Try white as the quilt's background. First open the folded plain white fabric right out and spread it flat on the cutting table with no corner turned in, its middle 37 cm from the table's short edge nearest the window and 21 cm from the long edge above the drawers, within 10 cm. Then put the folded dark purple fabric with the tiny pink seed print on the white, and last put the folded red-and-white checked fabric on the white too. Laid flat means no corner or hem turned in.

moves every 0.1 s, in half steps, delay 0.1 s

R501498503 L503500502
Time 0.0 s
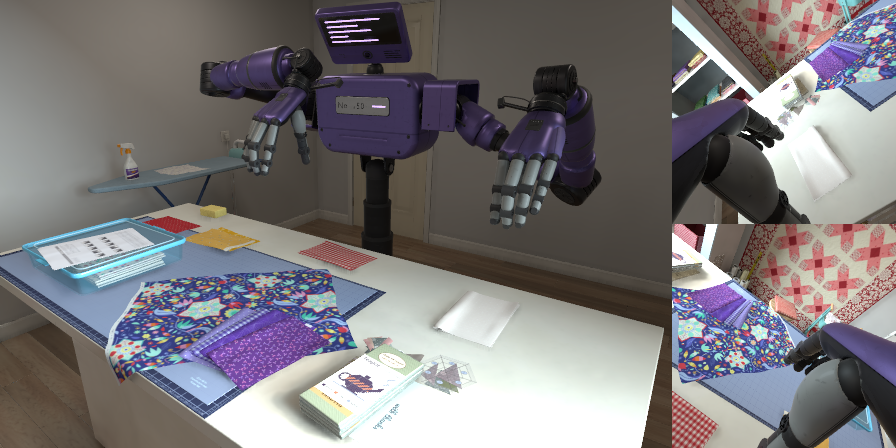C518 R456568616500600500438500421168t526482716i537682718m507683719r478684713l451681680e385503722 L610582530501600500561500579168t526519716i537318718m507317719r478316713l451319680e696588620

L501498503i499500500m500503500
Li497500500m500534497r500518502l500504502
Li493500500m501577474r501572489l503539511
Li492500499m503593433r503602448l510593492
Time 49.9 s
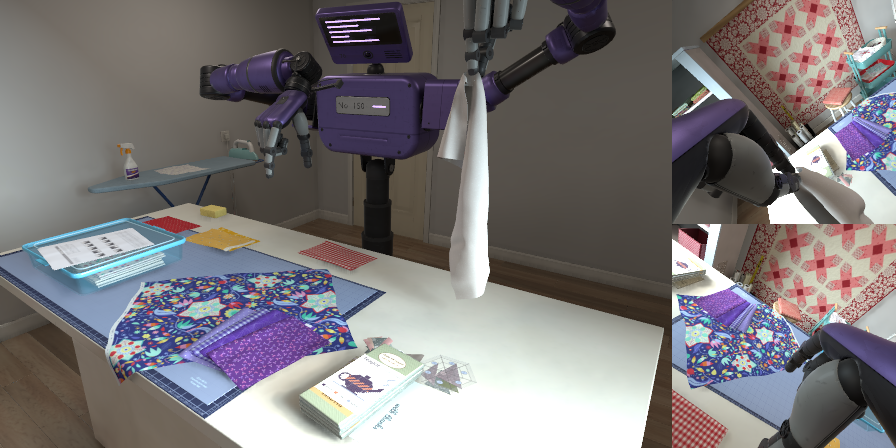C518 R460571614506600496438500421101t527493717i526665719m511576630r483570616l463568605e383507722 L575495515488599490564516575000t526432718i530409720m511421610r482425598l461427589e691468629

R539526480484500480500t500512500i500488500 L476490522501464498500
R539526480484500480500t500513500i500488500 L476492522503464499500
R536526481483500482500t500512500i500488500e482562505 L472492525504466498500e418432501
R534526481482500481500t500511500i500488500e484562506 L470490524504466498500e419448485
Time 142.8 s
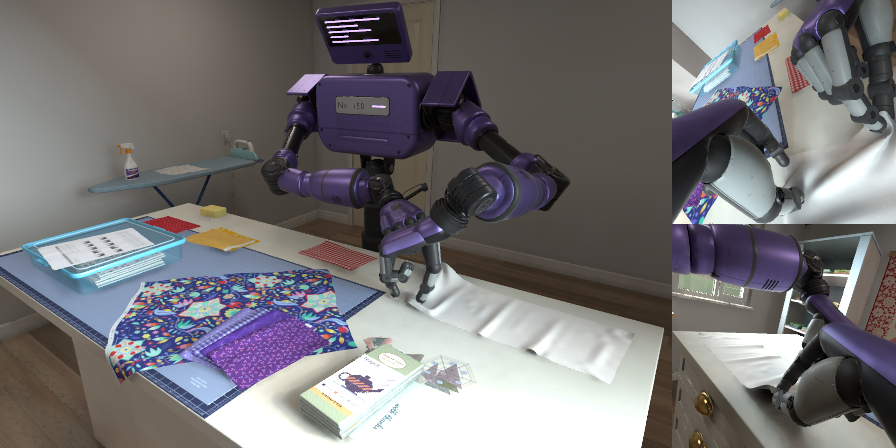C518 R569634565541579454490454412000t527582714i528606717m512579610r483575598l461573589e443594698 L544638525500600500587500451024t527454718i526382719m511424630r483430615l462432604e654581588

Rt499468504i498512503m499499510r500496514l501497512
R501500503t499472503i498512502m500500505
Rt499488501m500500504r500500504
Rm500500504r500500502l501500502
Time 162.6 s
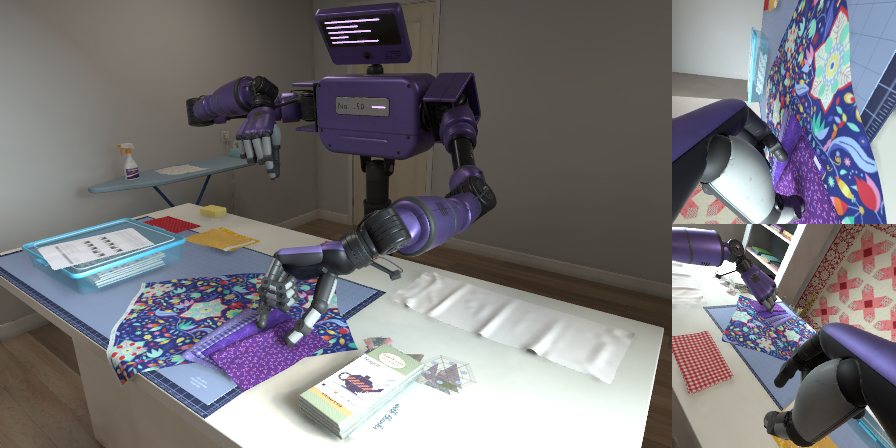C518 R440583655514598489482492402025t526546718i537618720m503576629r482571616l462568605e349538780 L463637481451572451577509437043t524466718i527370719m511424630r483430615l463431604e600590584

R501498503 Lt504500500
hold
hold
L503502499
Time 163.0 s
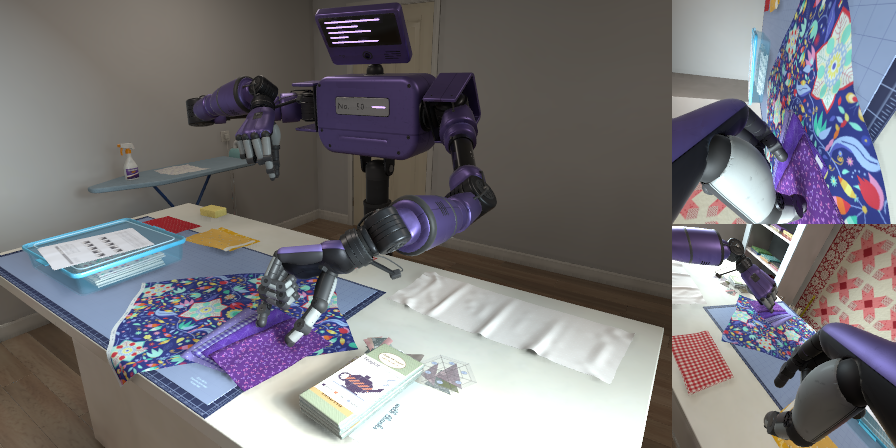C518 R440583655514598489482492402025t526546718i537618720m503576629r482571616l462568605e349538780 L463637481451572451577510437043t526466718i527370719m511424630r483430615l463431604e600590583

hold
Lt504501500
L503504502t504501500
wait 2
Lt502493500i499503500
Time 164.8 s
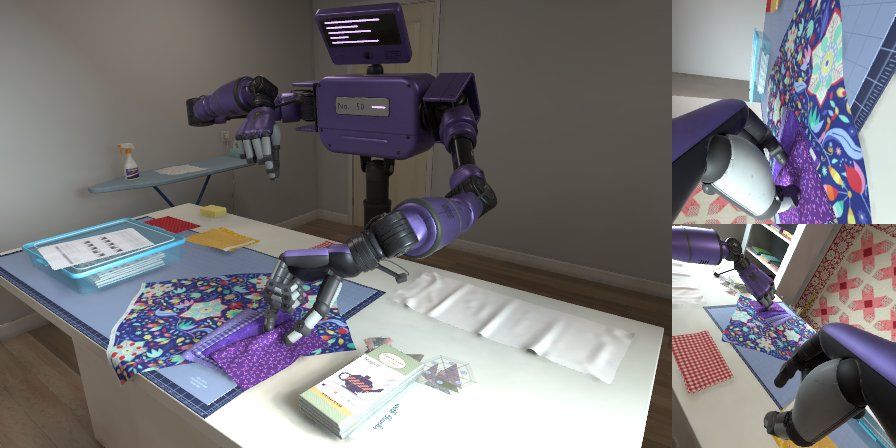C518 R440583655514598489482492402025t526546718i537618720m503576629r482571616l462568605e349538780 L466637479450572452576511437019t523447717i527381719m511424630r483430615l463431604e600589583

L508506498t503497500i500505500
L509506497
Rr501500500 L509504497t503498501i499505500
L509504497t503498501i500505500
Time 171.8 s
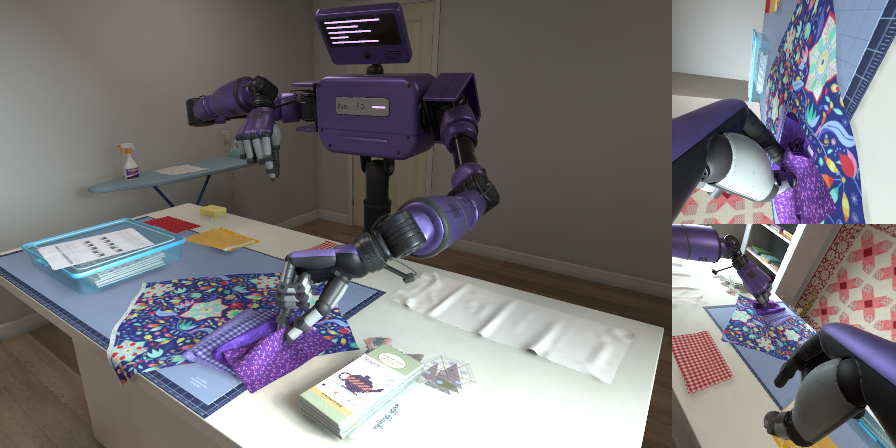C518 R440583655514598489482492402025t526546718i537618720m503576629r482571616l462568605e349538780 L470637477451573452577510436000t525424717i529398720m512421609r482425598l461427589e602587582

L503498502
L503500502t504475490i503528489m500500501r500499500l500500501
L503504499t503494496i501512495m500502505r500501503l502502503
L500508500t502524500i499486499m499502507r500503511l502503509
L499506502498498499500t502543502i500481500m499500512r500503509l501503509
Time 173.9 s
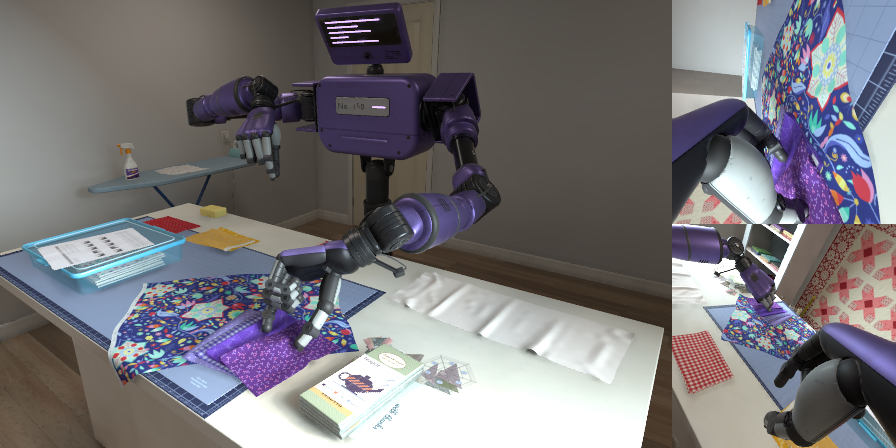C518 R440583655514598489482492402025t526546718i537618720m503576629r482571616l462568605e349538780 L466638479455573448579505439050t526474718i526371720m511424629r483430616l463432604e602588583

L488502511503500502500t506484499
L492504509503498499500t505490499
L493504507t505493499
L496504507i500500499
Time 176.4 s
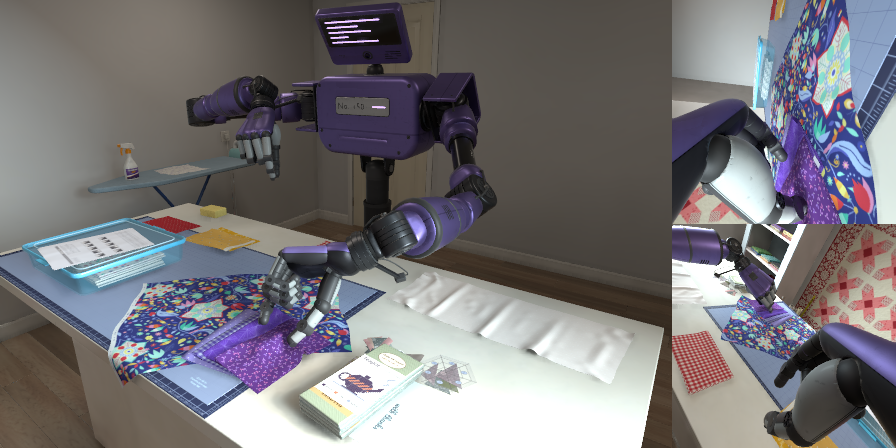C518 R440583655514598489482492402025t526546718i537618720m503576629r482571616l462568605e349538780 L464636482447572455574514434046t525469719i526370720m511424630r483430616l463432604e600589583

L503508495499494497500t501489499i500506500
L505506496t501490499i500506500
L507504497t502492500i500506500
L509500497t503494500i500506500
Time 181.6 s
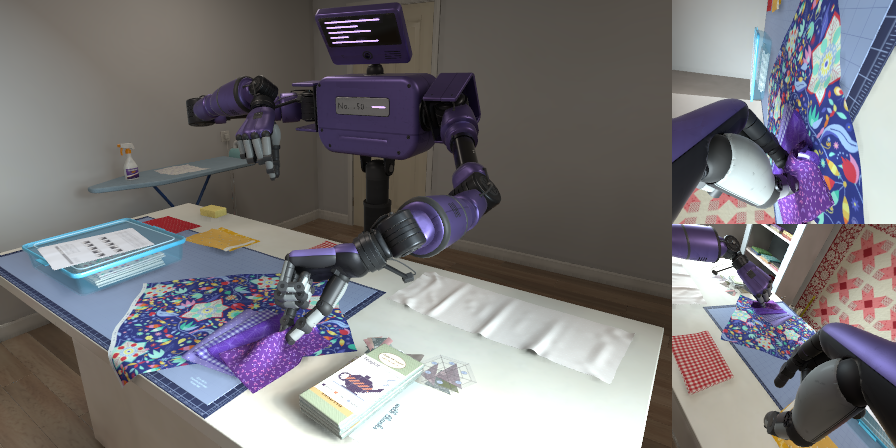C518 R440583655514598489482492402025t526546718i537618720m503576629r482570616l462568605e349538780 L470636477450572452577511437000t526433718i533406721m511421609r482425598l461427589e602587582

hold
hold
Rr499500500
L502498504500500500500
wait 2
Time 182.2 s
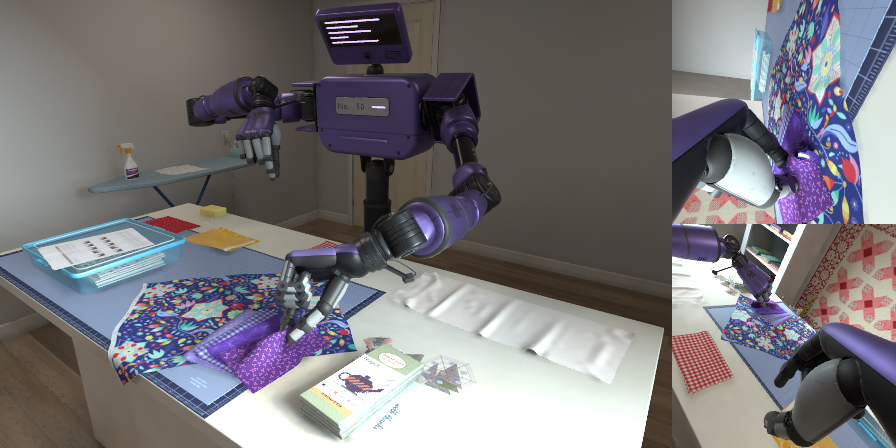C518 R440583655514598489482492402025t526546718i537618720m503576629r482570616l462568604e349538780 L470636477450572452577512437000t526433718i533406721m511421609r482425598l461427589e603587582

hold
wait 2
L502498504
hold
L502498504
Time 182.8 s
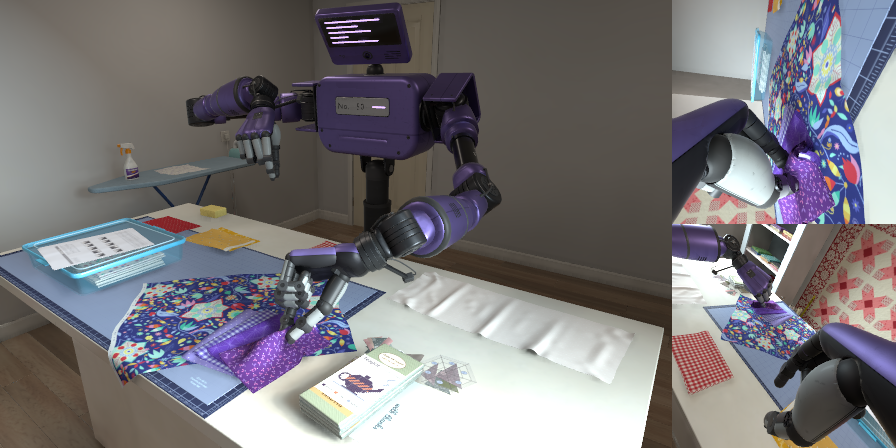C518 R440583655514598489482492402025t526546718i537618720m503576629r482570616l462568605e349538780 L470636477450572452577512437000t526433718i533406721m511421609r482425598l461427589e603587582

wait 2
L502506501498498499500t503482493i499519491m500501505r500501503l501501503
L503512499498496496500t501508499i495488500m500503512r500501507l501502505
L502510501t501525500i494475500m500501512r501506512l502504512
L499504502499498497500t502530501i496471499m500501508r500503513l501502507
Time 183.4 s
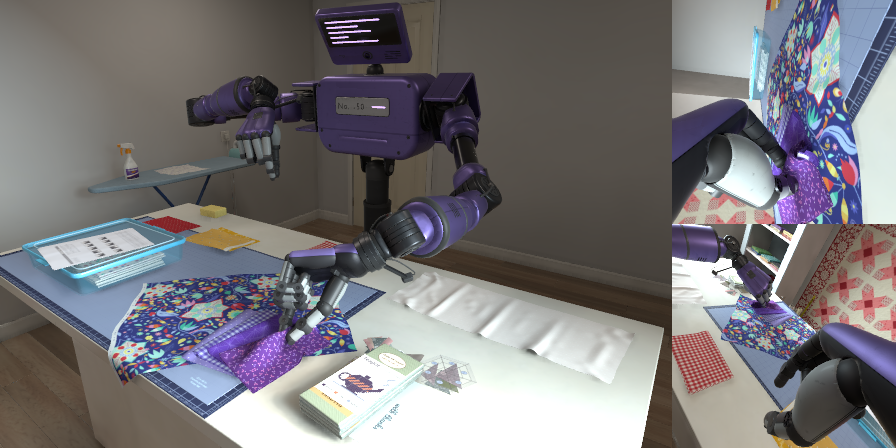C518 R440583655514598489482492402025t526546718i537618720m503576629r482570616l462568605e349538780 L470637477452572451578510438000t525433717i530404720m511423615r482426602l462428592e603588582

L497502505498498499500t501527501i497472499m500500504
L497500505498498499500t503519500i498482498m500500504r500500504l500500503
L499500504498498499500i499490498m500500504r500500502
L499500502t504508500m500500504
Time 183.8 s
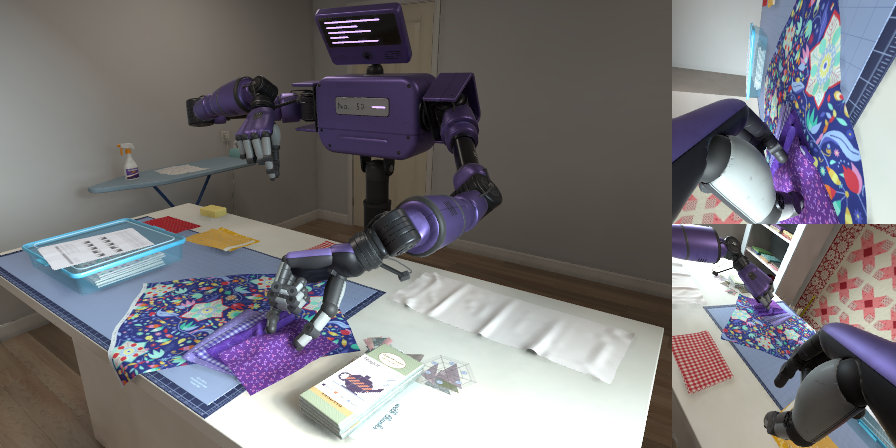C518 R440583655514598489482492402025t526546718i537618720m503576629r482570616l462568605e349538780 L468638478453573450579508439040t524463717i526371719m511423625r483430614l462430600e603588582

L498500503500498500500t504503501i500503501m500500503l501501502
L498498506t505500501i501508502m500500503l501501502
L499500504t505498501
L498500503t505495500i501506500
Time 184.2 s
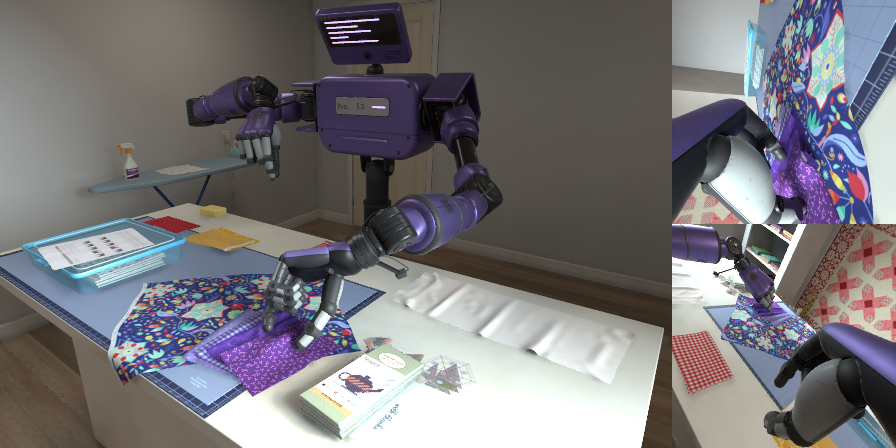C518 R440583655514598489482492402025t526546718i537618720m503576629r482570616l462568605e349538780 L467638478455573448580507440047t525470717i526370719m511424629r483430615l463432603e604588582

L497500505502500501500t505493500i500504500
L496502507t505492500i500504500
L496502507t505490500
L496502507t505492500
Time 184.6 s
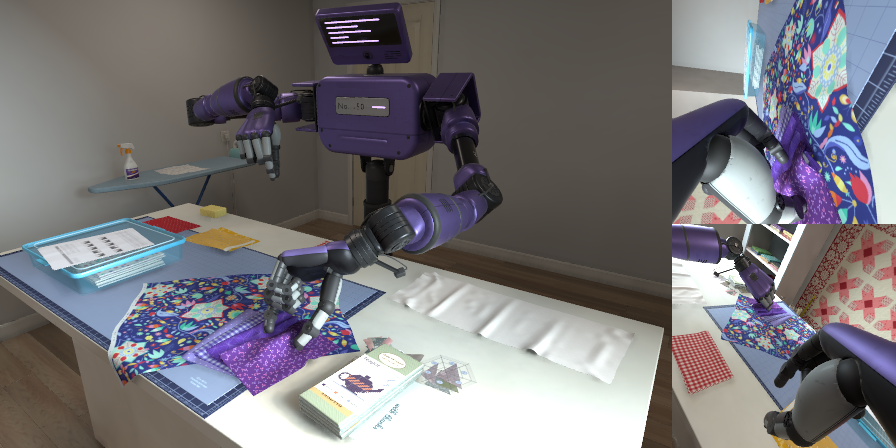C518 R440583655514598489482492402025t526546718i537618720m502576629r482570616l462568605e349538780 L467638479455573448580506440040t526466718i527376719m511424630r483430616l463432604e604588582

L496502507502500501500t505492500
L496502507
L496502507t505493500i499500500
L496502507502498501500
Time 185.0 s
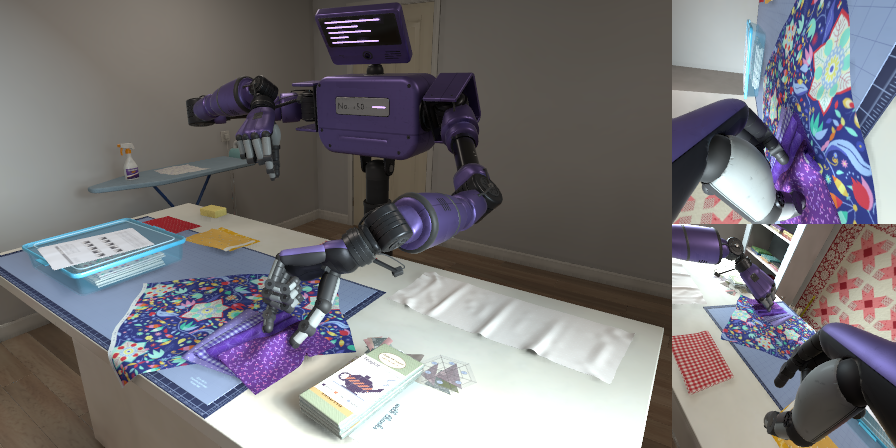C518 R440583655514598489482492402025t526546718i537618720m503576629r482570616l462568605e349538780 L466637479455573448580506440034t526461718i527377719m511424630r483430616l463432604e603588582

L496502507t504496500
L497502505t505497500
L497502505t505498500i500499500
L497502505t505498500
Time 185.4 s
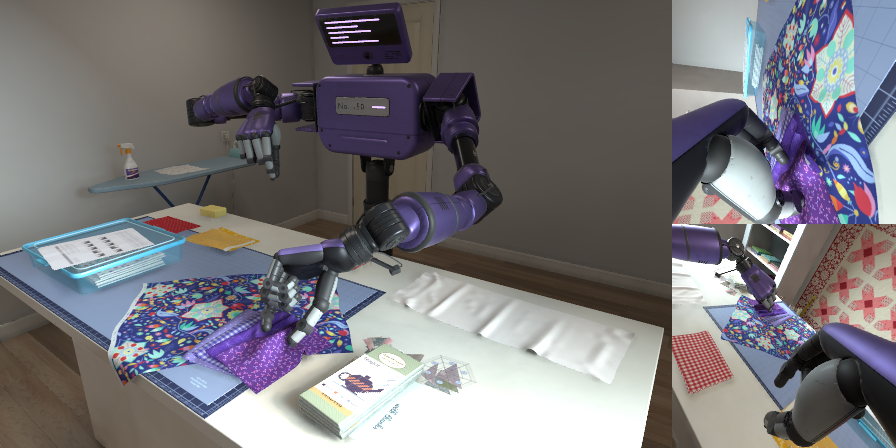C518 R440583655514598489482492402025t526546718i537618720m503576629r482570616l462568605e349538780 L465637480456573447580506441033t526459718i526377719m511424630r483430616l463432604e604589583

hold
Lt505498500
Rr501500500
Lt505497499
hold
L499498502t505497499
Rr499500500 L501476503
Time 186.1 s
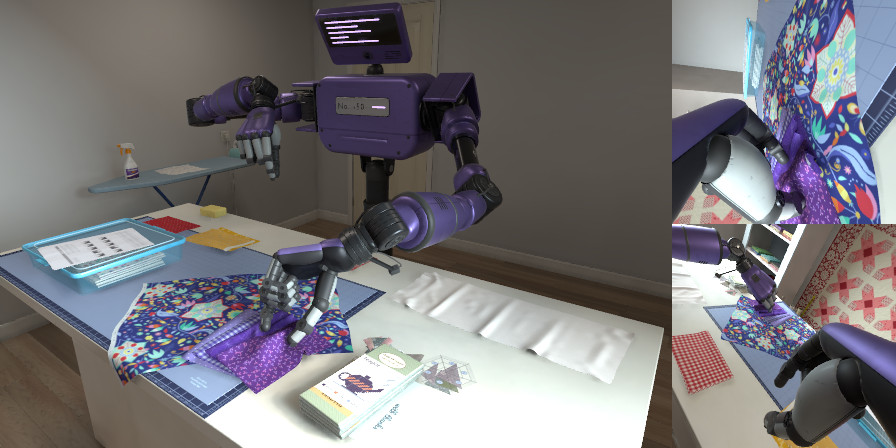C518 R440583655514598489482492402025t526546718i537618720m503576629r483571616l463568604e349538780 L464637480456573447580506441035t526461718i526376719m511424630r483430616l463432604e603589583

L501452503
L502434501t501499500
L504440501t497501500
L502466501t496502500
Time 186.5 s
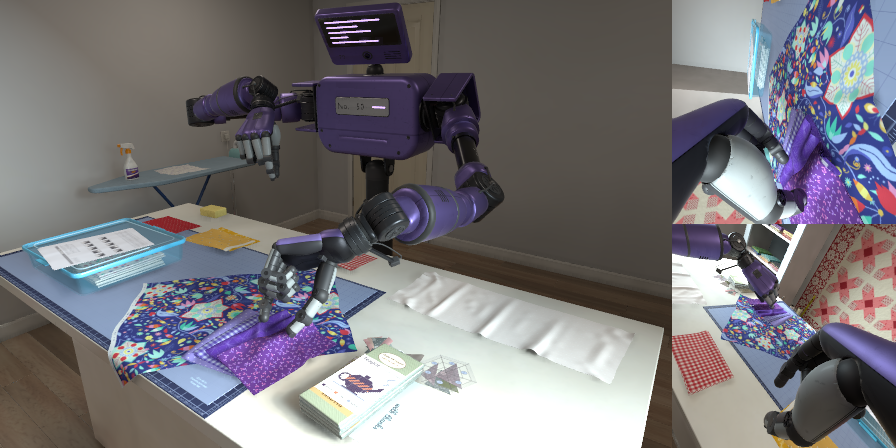C518 R440583655514598489482492402025t526546718i537618720m503576629r482570616l462568605e349538780 L464629480456573448580506441032t530458717i526376719m511424630r483430616l463432604e605586581

hold
hold
hold
L504490491500484500500t500495500i500505500
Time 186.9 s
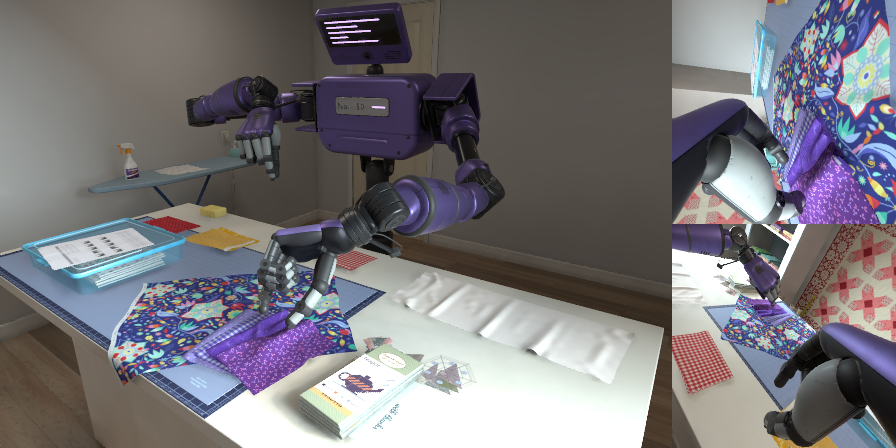C518 R440583655514598489482492402025t526546718i537618720m503576629r482570616l462568605e349538780 L464626480456573448580507441034t527460717i526376719m511424630r483430616l463432604e604584580

L505488477501470498500
L505486470502464497500i500505500
L506486468502462497500t500497500i500504499m500500499
L508486469501462498500t500491499i501510498m500500495r500499496l500499497
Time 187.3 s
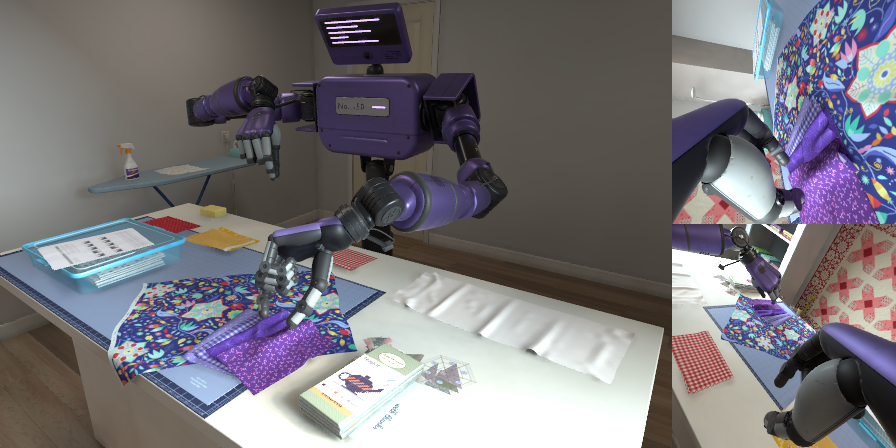C518 R440583655514598489482492402025t526546718i537618720m503576629r482570616l462568605e349538780 L465625476467575443590506456027t527455717i527380720m511424630r483430616l463432604e606583580

L507486471500464500500t500499500i500502500m499500500r499500500l501500500
L504490472500464500500t500495499i500506499m500500498r500500497l501500498
L500496474500464500500t499504501i499496501m500500503r500500502l501500502
L499502473500464500500l500500502
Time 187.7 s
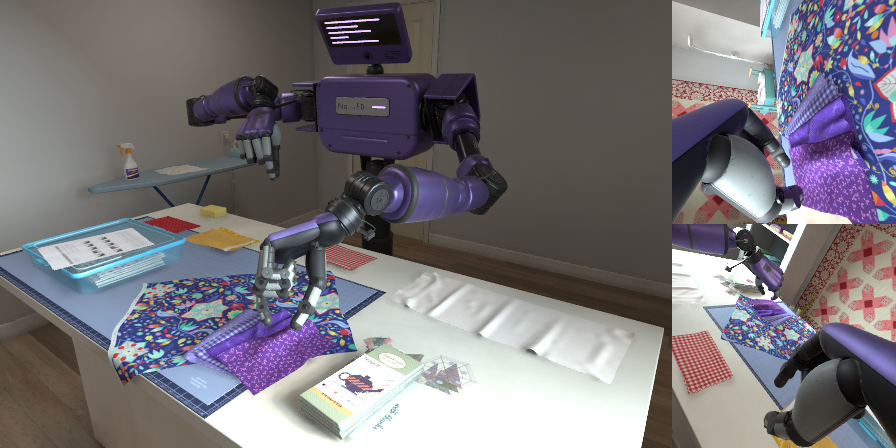C518 R440583655514598489482492402025t526546718i537618720m502576629r482570616l462568605e349538780 L467623468486578439599505484020t527451717i527385719m511424628r482430614l463432603e604579579

L499506473500464500500r500500502
L500512474500464500500
L499516473500464500500m499500500
L496520473499464502500
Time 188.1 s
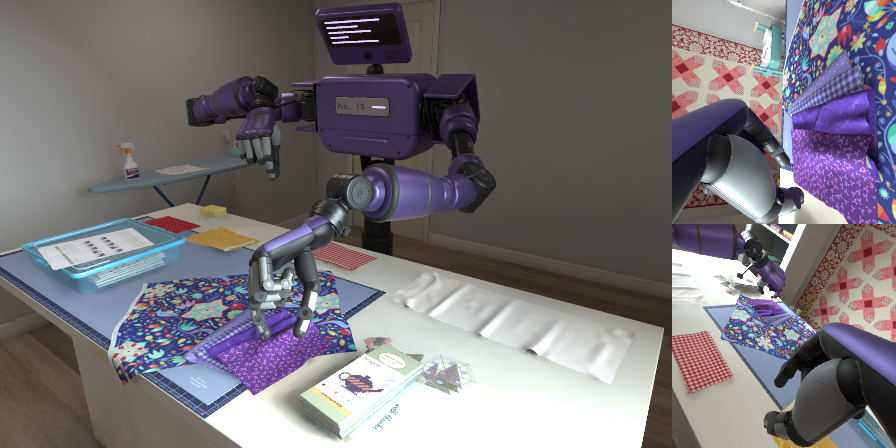C518 R440583655514598489482492402025t526546718i537618720m502576629r482570616l462568605e349538780 L468626461504580440599504512024t526454718i527382719m511424630r483429616l462432604e596578579

L496520476499462502500
L498522477498462499500
L496518476498466499500i500499500
L499510487496480499500m499500500
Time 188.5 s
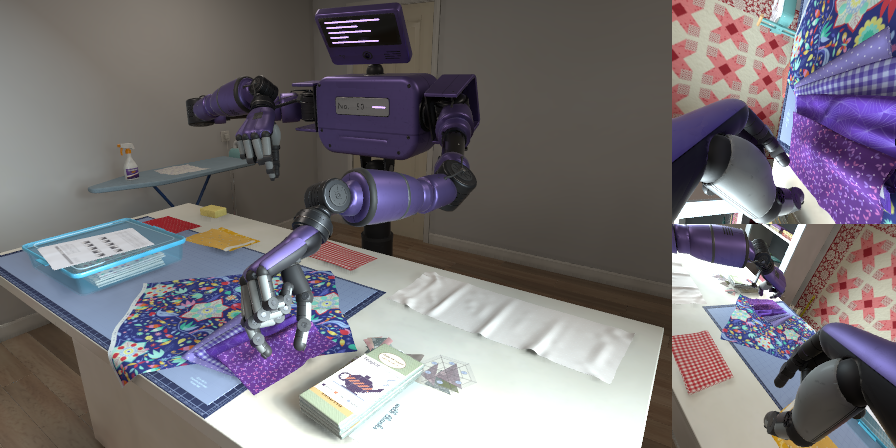C518 R440583655514598489482492402025t526546718i537618720m502576629r482570616l462568605e349538780 L468631455520583447592504540024t526454718i527382719m510424630r483430616l462432604e581577581

Li501500500
hold
Lm499500500
L502500501
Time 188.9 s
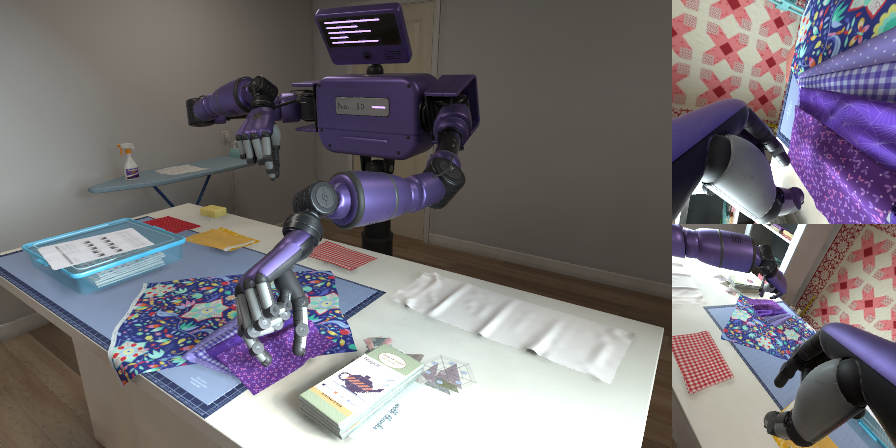C518 R440583655514598489482492402025t526546718i537618720m503576629r482570616l462568605e349538780 L468633453525582448588504548025t526454718i528382720m510424630r483430616l462432604e576576583

L499512502499498502500m499500500
L502520501499496502500m499500500
L503516502i501500500m498500500
hold
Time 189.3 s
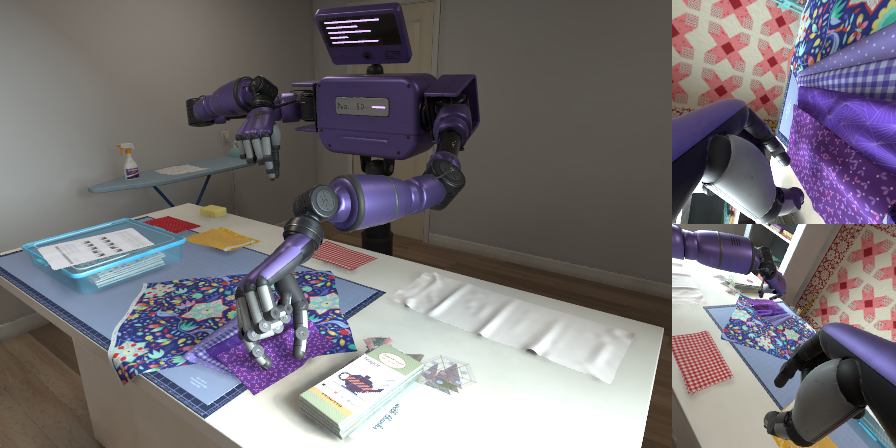C518 R440583655514598489482492402025t526546718i537618720m502576629r482570616l462568605e349538780 L468635452525582448587505549025t526454718i529382720m509424630r483430616l462432604e576577583

Li501499500
Li501499500
Li501499500m499500500
L503502502i501499500
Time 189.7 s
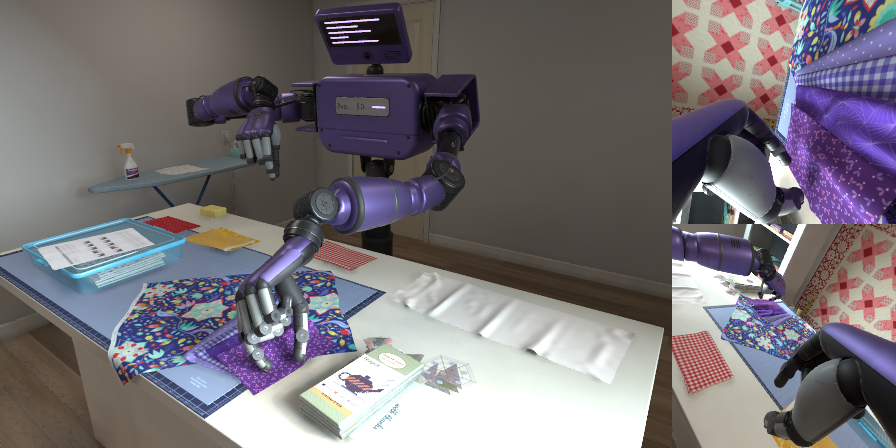C518 R440583655514598489482492402025t526546718i537618720m502576629r482570616l462568605e349538780 L468636452525582448587505549025t526454718i531382720m508424630r483430616l462432604e576577583

L503504502m499500500
Rr501500500 L502504504
L502502504i501500500m499500500
L502504504i499500500m500500501
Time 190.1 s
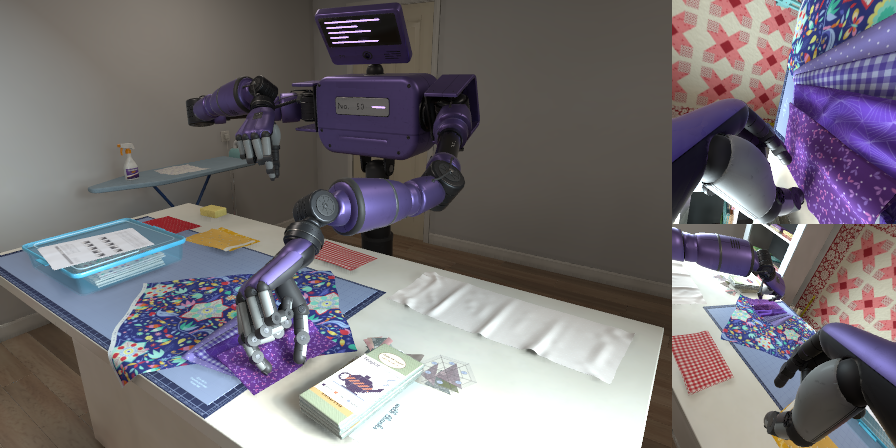C518 R440583655514598489482492402025t526546718i537618720m503576629r482570616l462568604e349538780 L468637452525582448587505549025t526454718i532382720m507424630r483430616l462432604e576578583

L502504504i498500500m501500500
Rr499500500 L502508504i496500500m502500500
L502496504t500498500i495498500
Lt501493499i498503499m501500497r500500497l501500498
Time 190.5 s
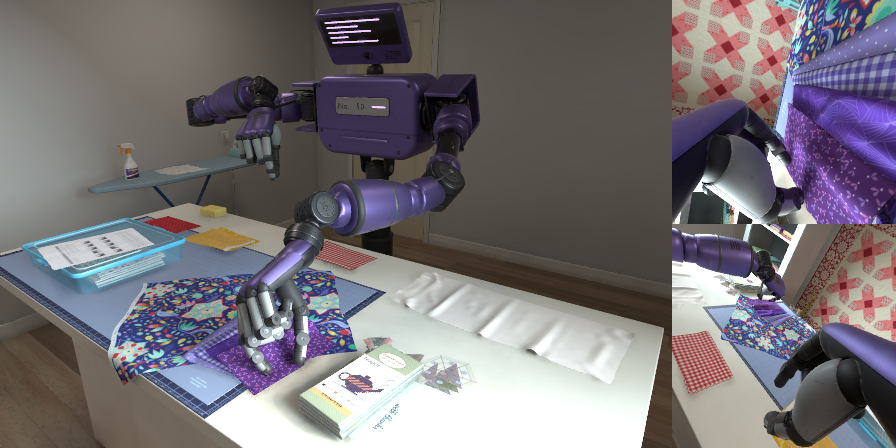C518 R440583655514598489482492402025t526546718i537618720m503576629r482570616l463568604e349538780 L468638452524581447587505549025t526454718i531382719m508424630r483430616l462432604e576578584

L503496502t502489498i500508498m501501494r500500495l501499495
Lt501489498i500510498r500500495l502499495
Lt501492498i500507498m501500494r500500495l501499496
Lt500495499i499504499m501500494r500499495l501499496
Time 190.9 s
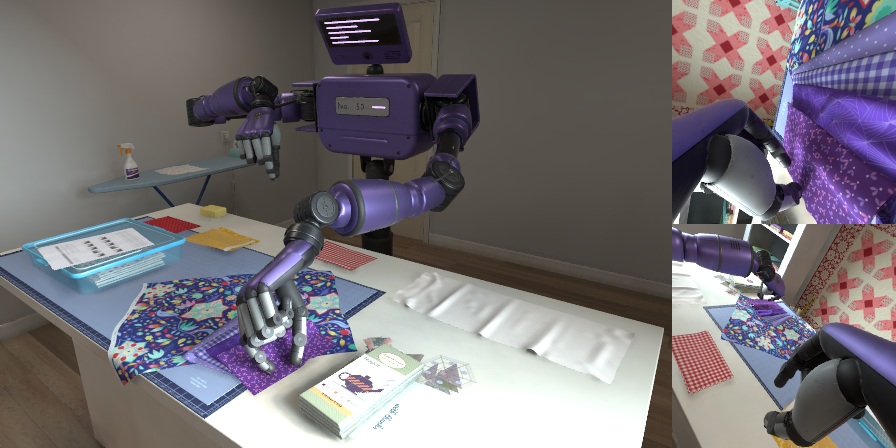C518 R440583655514598489482492402025t526546718i537618720m503576629r482570616l462568605e349538780 L468638452525582448587505549011t527444716i529388718m510425624r483430611l463431600e576578584

Lt499513502i498492502m501500504r500500504l500501503
L502498504i497490503m501501507r500500507l500501503
L502502504i498492502
L502504504m500499504l500500503
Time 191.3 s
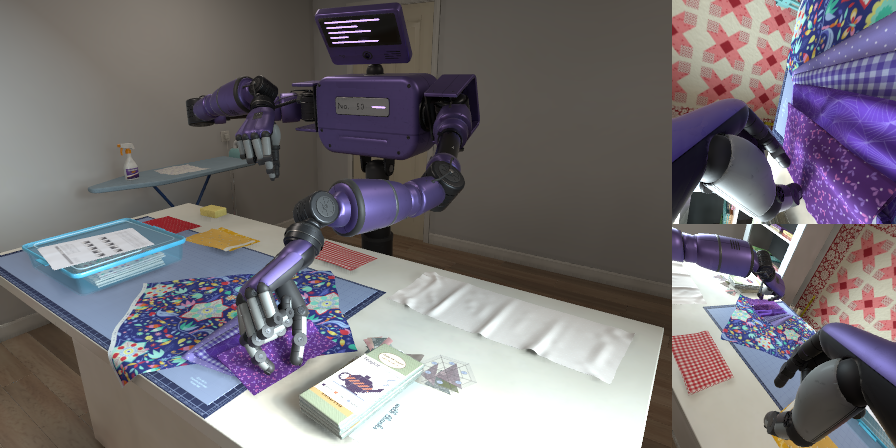C518 R440583655514598489482492402025t526546718i537618720m502576629r482570616l462568605e349538780 L468638452525582448587505549020t526450717i527384719m511426625r483430613l463431601e576578584

hold
L503504502m499498502
Lt502502501l501500501
Lm500499501
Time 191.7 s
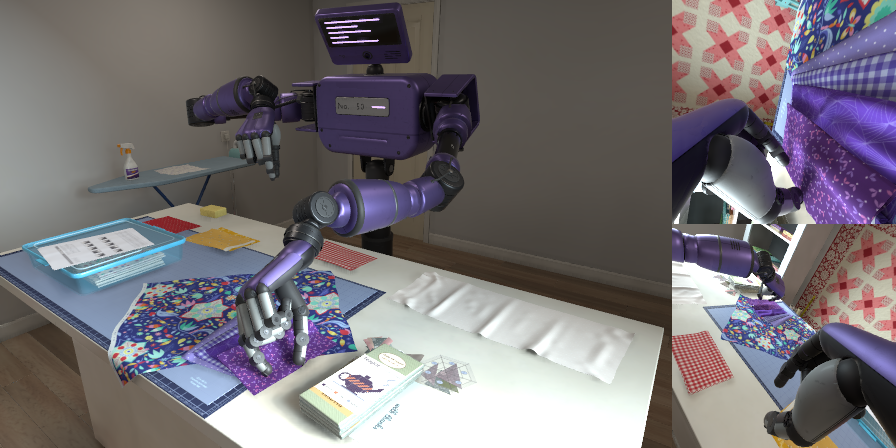C518 R440583655514598489482492402025t526546718i537618720m502576629r482570616l462568605e349538780 L468638452525582448587505549024t525453717i527381720m511425629r483429615l462431603e575578584

hold
R502498501 Lt502496500i500506499
Lt501495500
Lt501495500
Lt501495500i499503500
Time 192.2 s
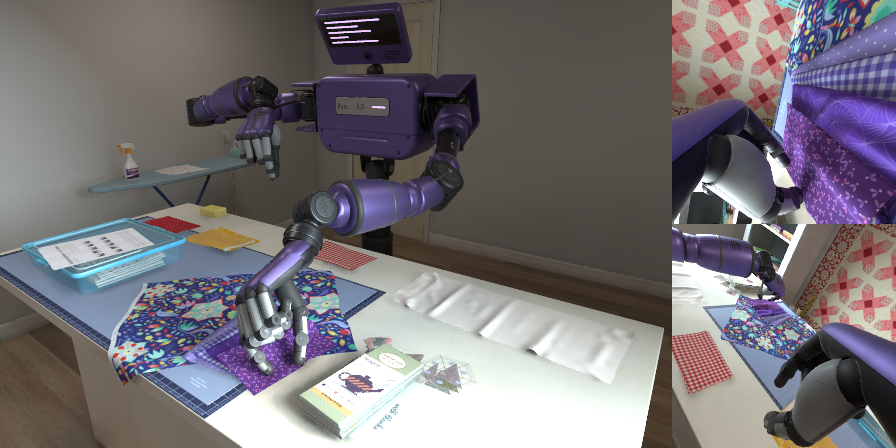C518 R440583655514598489482492402025t526546718i537618720m502576629r482570616l462568605e349538780 L468638452525581448587504549021t525452718i527385719m511424630r483429615l463431604e575578584

Lt502495500i500503500
Lt502495500
Lt502494500i500504500
L502504504t502494500
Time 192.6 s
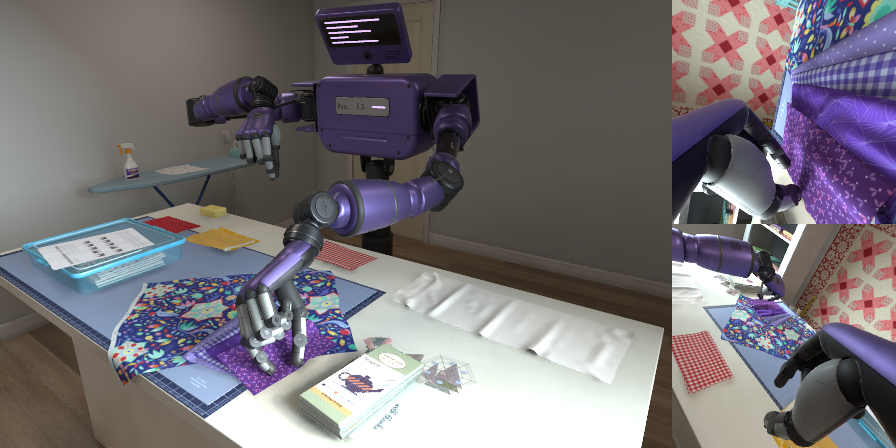C518 R440583655514598489482492402025t526546718i537618720m502576629r482570616l462568605e349538780 L468638452525581448587504549015t524447718i527388719m511424630r483429615l463431604e575578584

Lt502494500i500504501
Lt503494500i500504500
L503506502t503494500i501506500
Lt503494500i501507500
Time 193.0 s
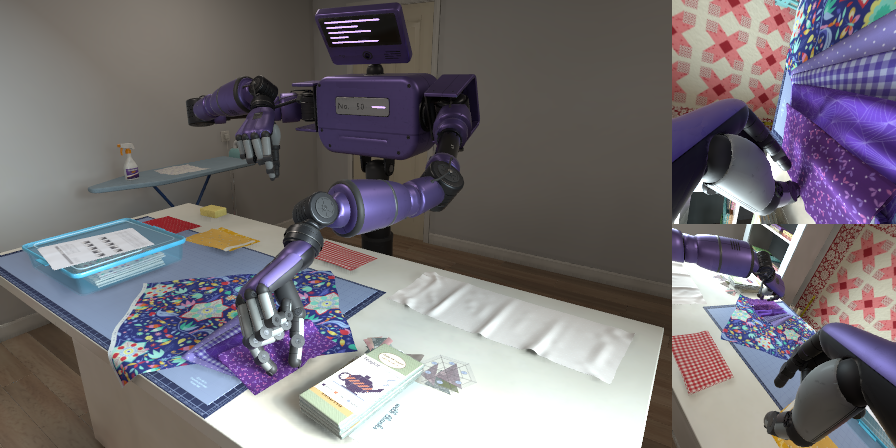C518 R440583655514598489482492402025t526546718i537618720m502576629r482570616l462568605e349538780 L468638452525581448587505549007t524442718i527392720m511424630r483429615l463431604e575578584

Lt502493500
L504504505t502494500i500507500
L504506505t502494499i501508499
Lt502493499i501508499
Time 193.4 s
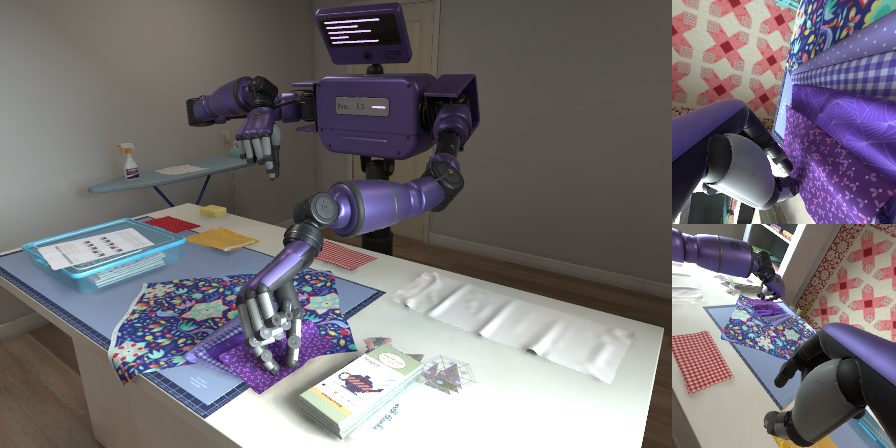C518 R440583655514598489482492402025t526546718i537618720m502576629r482570616l462568605e349538780 L468638452525581447587505549000t524435718i528398720m511424630r483429615l463431604e576578584

Li501507500
Li501506500
Lt501497500i501508499
Lt501496500i501507498
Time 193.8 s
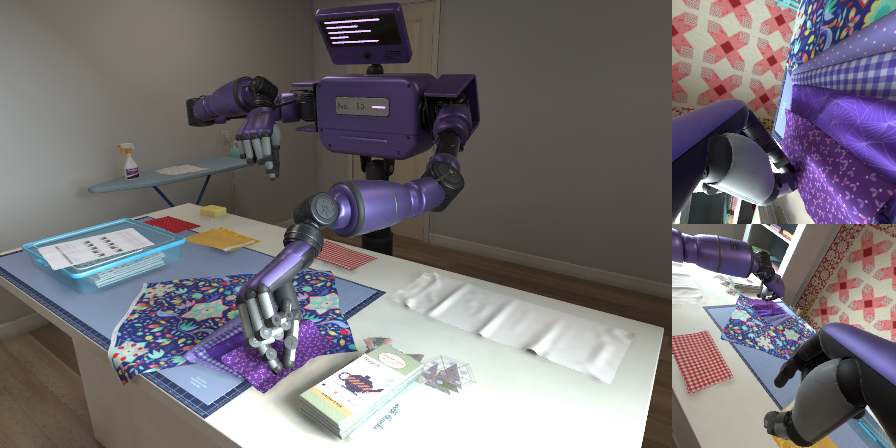C518 R440583655514598489482492402025t526546718i537618720m502576629r482570616l462568605e349538780 L468638452525581447587505549000t525429717i528405721m511424630r483429615l463431604e576579584

hold
Lt501497500i500503499
Rr501500500 Lt502488496i502515495m500500497r500500498l500500498
Lt503477491i504526490m500501494r500500495l500500496
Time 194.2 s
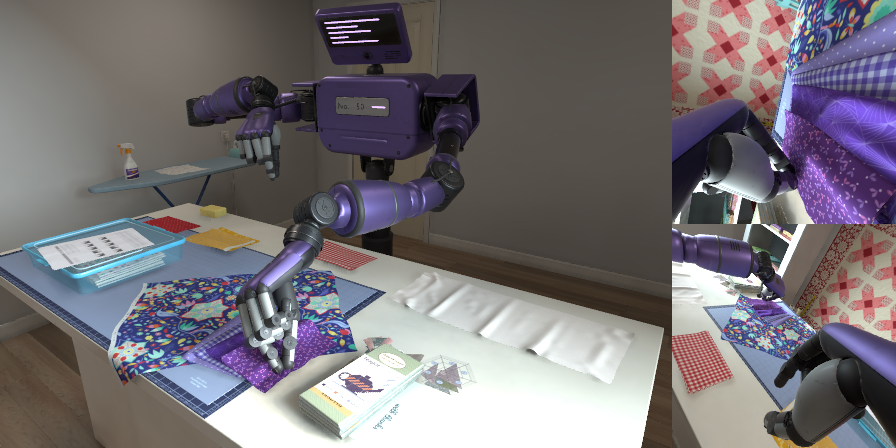C518 R440583655514598489482492402025t526546718i537618720m502576629r482570616l462568605e349538780 L468638452525581447587505549000t525428718i529407721m511424630r483429615l463431604e576579584

Lt504469487i506534486l501499496
Lm500500494r500500495l501499496
Rr499500500 Lm500500494r499500495l501499496
Lt504471488m500500494r499499495l501499496
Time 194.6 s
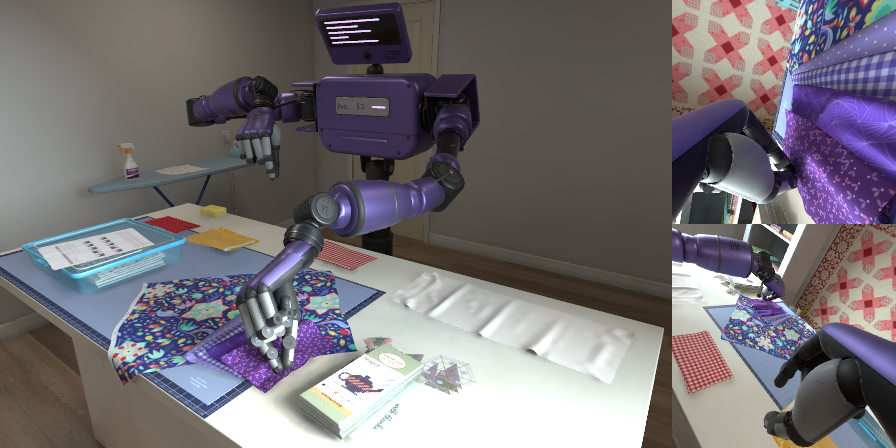C518 R440583655514598489482492402025t526546718i537618720m503576629r483570616l463568604e349538780 L468638452524581447587506549000t526426717i530408721m511424622r483429609l463430598e576579584

Lm500500495r500499495l501499496
Lm500500495r500499495l500499496
Lm500500495r500499495l500499496
L504506505m500499496r499499496l500499496
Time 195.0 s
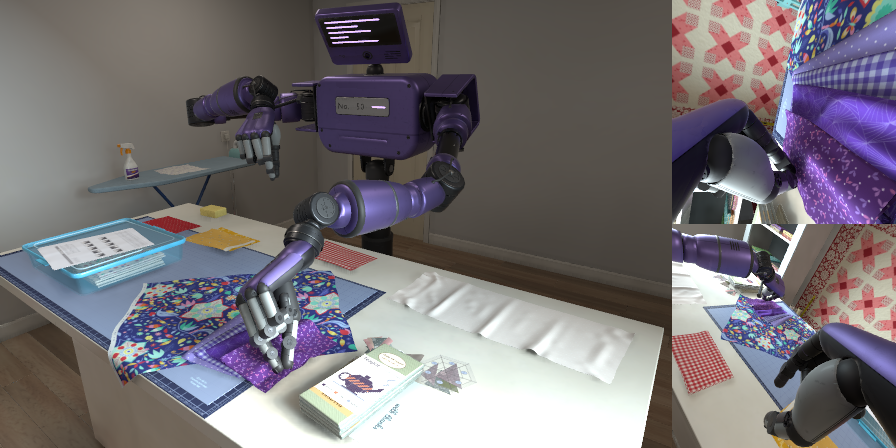C518 R440583655514598489482492402025t526546718i537618720m502576629r482570616l462568605e349538780 L468638452524581447587506549000t526426717i530408720m511424615r483429603l462429593e576579584

L507496504m500498497r499498497l500499497
L508486505m500498498r499498498l500498498
L508476503m500498498r500497498l500499499
L505470503
